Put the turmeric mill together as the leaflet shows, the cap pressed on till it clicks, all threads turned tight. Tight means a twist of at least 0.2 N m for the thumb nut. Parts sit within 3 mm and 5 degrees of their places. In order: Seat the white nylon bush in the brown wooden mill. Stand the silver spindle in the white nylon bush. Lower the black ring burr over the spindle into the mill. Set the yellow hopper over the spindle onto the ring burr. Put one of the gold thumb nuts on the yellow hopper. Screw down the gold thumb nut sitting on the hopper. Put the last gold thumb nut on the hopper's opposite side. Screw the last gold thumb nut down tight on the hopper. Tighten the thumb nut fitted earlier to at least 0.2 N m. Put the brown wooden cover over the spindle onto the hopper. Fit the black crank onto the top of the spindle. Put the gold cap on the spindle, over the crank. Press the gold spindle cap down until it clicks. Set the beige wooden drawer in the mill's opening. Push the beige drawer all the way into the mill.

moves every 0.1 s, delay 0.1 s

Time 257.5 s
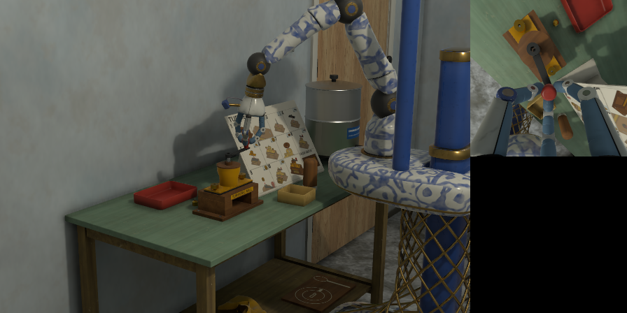C515 R508631787486599506523497597018t500483646i517507646m487507644e585526791

R503500494499514499500t499525485m531490479
R502500495499511500500t499525484i473476478m529490479
R501500496499507500500t499525485i472477479m529489480
Rt499525485m528489480
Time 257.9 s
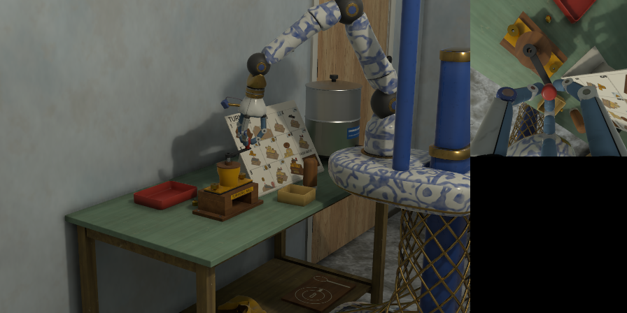C515 R509631785488599508542498591018t500483645i519505647m489509644e585526789

R500500498500501499500t499525485i471478478m528488480
hold
hold
R500500498499499500500
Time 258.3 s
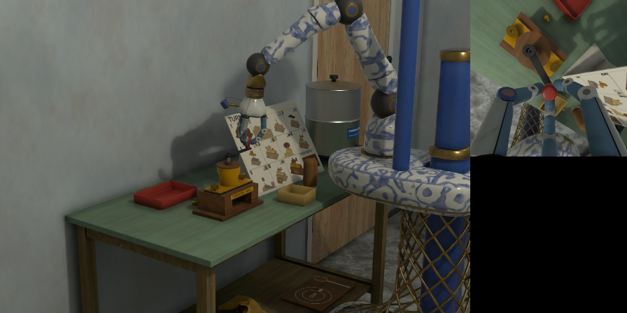C515 R509631785489599508544497590018t500483645i519506647m489509644e585527789

Rt499525485i470479478m527487481
hold
R500500499
Ri470480478
R501500498499502500500
